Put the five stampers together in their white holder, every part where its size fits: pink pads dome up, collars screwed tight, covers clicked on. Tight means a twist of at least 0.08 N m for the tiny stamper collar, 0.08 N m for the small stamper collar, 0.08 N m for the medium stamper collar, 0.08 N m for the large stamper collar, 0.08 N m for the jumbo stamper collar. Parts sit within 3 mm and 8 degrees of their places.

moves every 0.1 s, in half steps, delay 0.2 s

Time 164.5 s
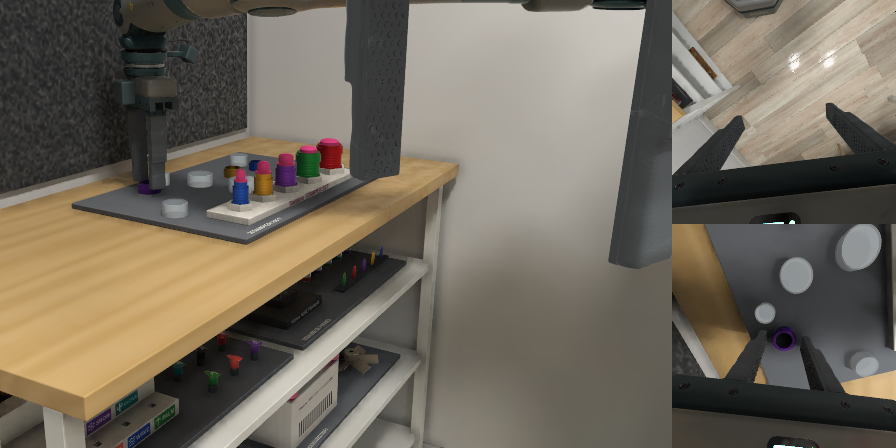C517 R425573549500600500562500422053e481488486 L516515325500600500562500422128e600460316

hold
R504498499500500500460
R502498501500500500460
R502498501500500500460
R502498501500500500490
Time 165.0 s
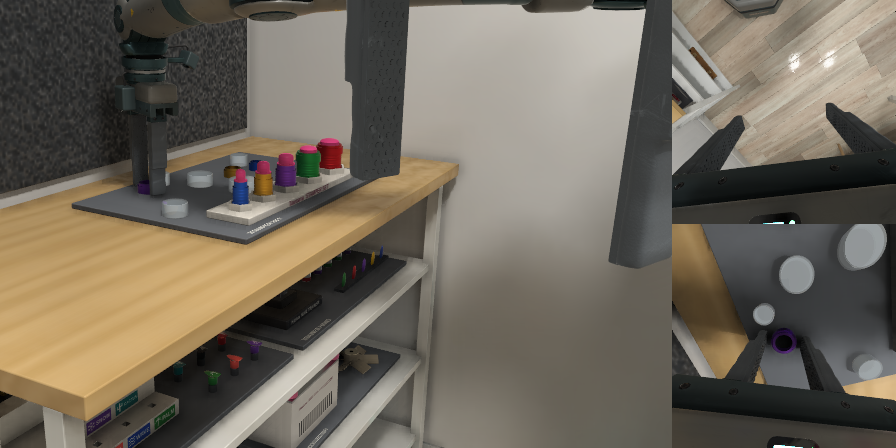C517 R425575549500600500562500422051e481489487 L516515325500600500562500422128e600460316

R502496501500500500490
R502496501500500500490
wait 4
R504484499
R506466500500498500500
R515434500500484500500
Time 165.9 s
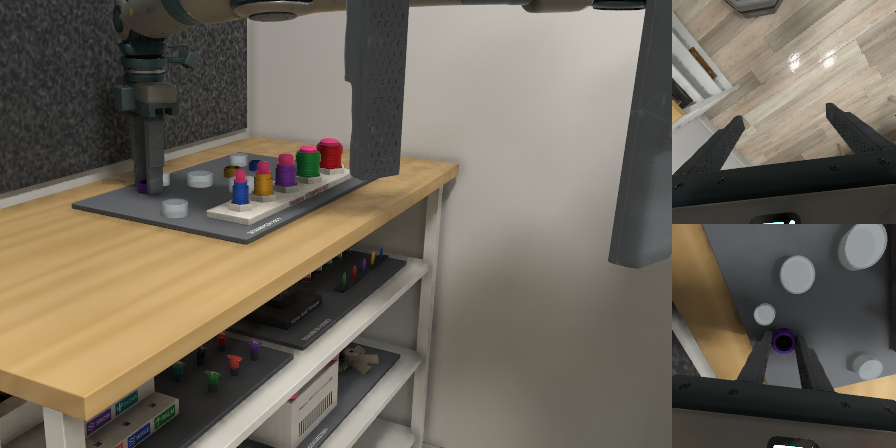C517 R425575549500600500562500422037e481490487 L516515325500600500562500422128e600460316

R529410500500466500500
R552400497500438500500
R573406497500412500500e508440448
R589422499500394500500e511446445
R596438499501384498500
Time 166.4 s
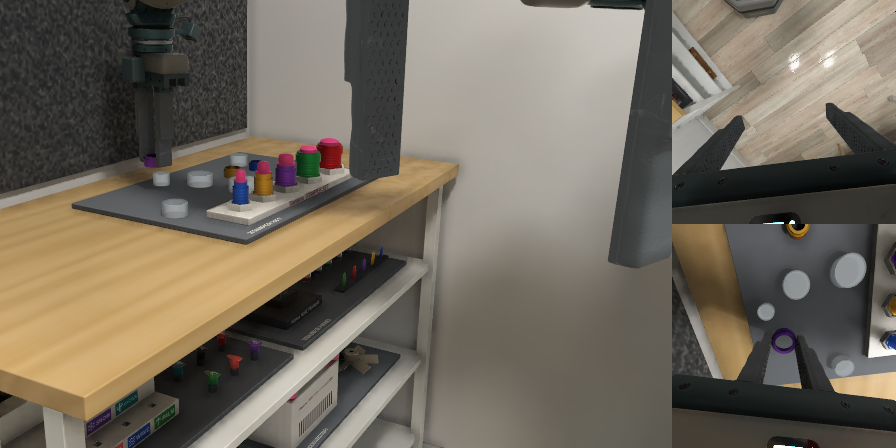C517 R428564549499600500573500431037e481482483 L516515325500600500562500422128e600460316

R599452500501380498500
R600464498501378498500
R602472498501376498500e513432475
R604478499501376498500e520386493
R606486499501372498500e534334521
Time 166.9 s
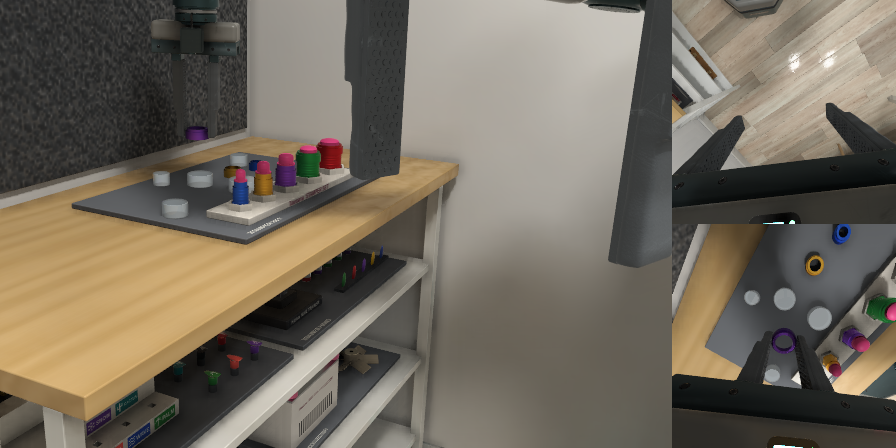C517 R447552549499600500600501507037e483471474 L516515325500600500562500422128e600460316

R608492498501368498500e540332538
R609498496501366498500e539360539
R607504495501366498500e535394538
R599516495501374498500e528424534
R590526497500388500500e519448538
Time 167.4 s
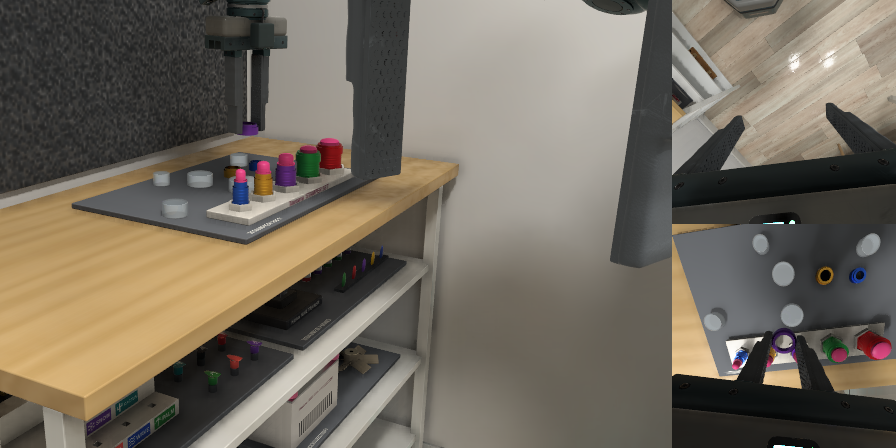C517 R467550549499600500560501580037e489445477 L516515325500600500562500422128e600460316

R565532499500420500500e508474531
R540530498500452500500e501492521
R519520499e497502510
hold
hold
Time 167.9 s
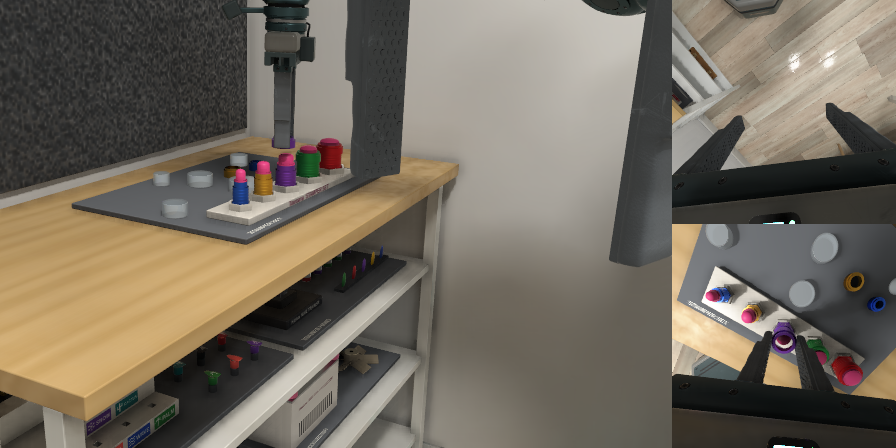C517 R480555549500600500506500600037e493434484 L516515325500600500562500422128e600460316

R504500499
hold
hold
hold
R502500501
R504502501
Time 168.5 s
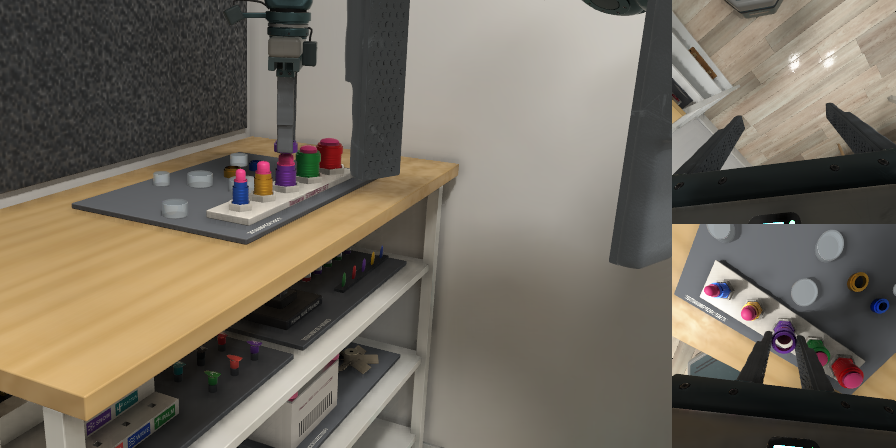C517 R481556548500600500503500600037e492434485 L516515325500600500562500422128e600460316

R504506501
R504508501
R502510501
R502512499
R502512499
R502512499
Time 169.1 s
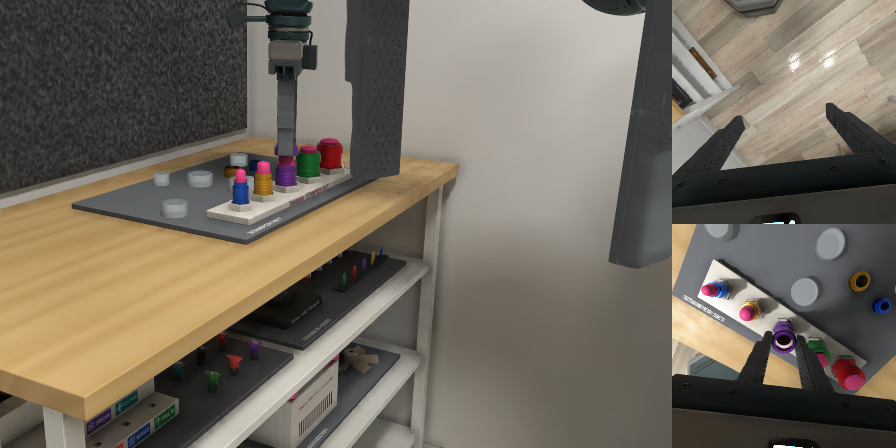C517 R481558549500600500503500600037e492435486 L516515325500600500562500422128e600460316

R502512501
R502512501
R502512501
R504510499
R504506499
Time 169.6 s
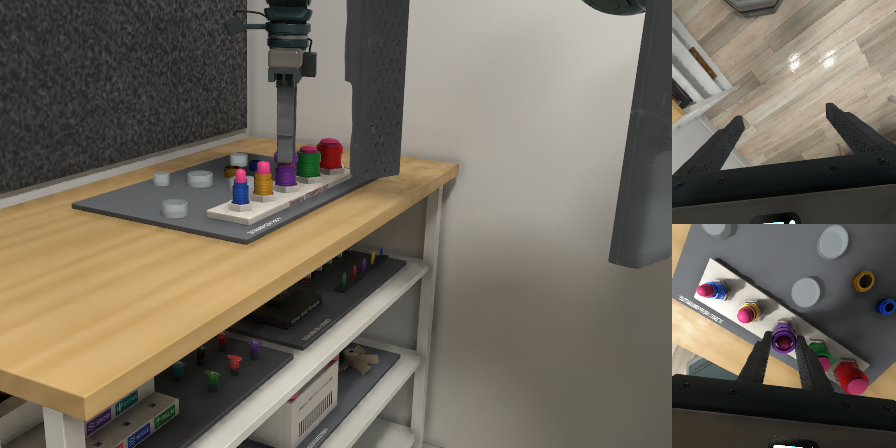C517 R481561549500600500503500600037e491436487 L516515325500600500562500422128e600460316

hold
hold
hold
R502502501500520500500
R502502501500542500500
R502502501500580500500
